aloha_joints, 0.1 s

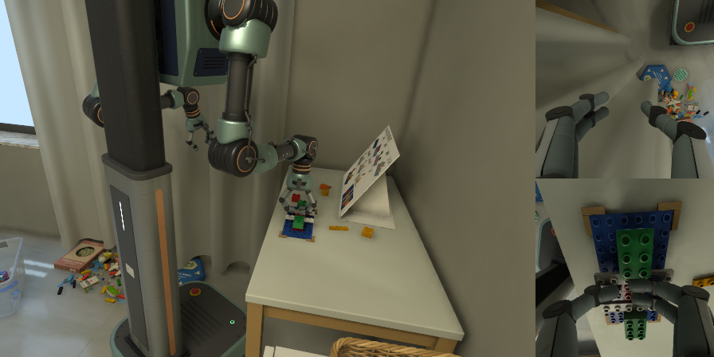R joints -16 3 104 -1 -94 61, 300 -266 29, -10 -7 -99, 50 -87 1, 12, tips 0 -15 129, 12 12 124, -12 15 130. L joints -30 8 130 0 -80 -1, 331 279 135, 34 9 -93, -93 13 -33, 43, tips 0 31 145, 12 -30 147, -12 -30 147. Torso joints 791. Base. Camera -508 -789 569, 71 58 -40, 65 -76 6
[-0.523, 0.137, 2.269, -0.001, -1.400, -0.023, 0.34, 0.000, 0.031, 0.145, 0.012, -0.030, 0.147, -0.012, -0.030, 0.147, -0.277, 0.046, 1.808, -0.024, -1.633, 1.060, 0.09, 0.000, -0.015, 0.129, 0.012, 0.012, 0.124, -0.012, 0.015, 0.130, 0.791, 0.000, 0.000, 0.000]

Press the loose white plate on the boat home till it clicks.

[-0.520, 0.135, 2.271, -0.002, -1.407, -0.025, 0.34, 0.000, 0.031, 0.145, 0.012, -0.029, 0.146, -0.012, -0.030, 0.146, -0.272, 0.043, 1.787, -0.020, -1.639, 1.056, 0.13, 0.000, -0.017, 0.129, 0.012, 0.019, 0.135, -0.012, 0.015, 0.131, 0.789, 0.000, 0.000, 0.000]
